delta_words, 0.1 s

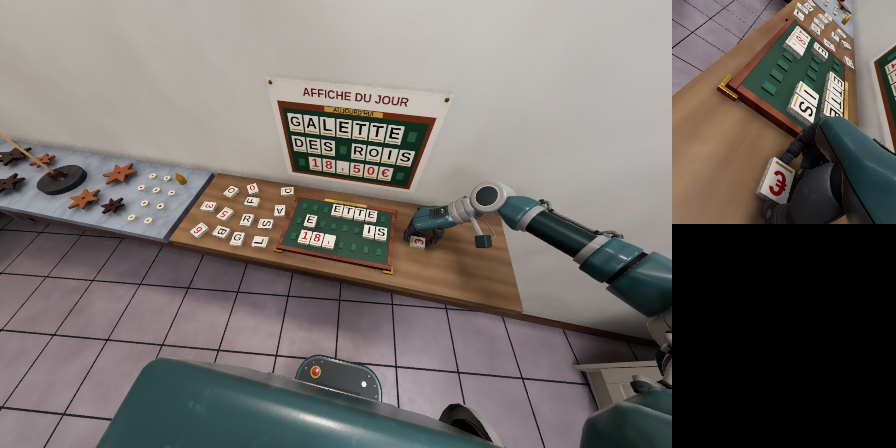R 239 570 332, 0 100 -1, -97 0 24, 27, tips 15 18 125, 15 76 125, 6 43 74, -10 40 66, -22 39 60. Base. Camera 1465, 0 82 57, 100 0 0

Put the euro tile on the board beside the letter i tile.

R right 0 close 6t501507499i501493499m500500499r500500500l500500499 B500500500
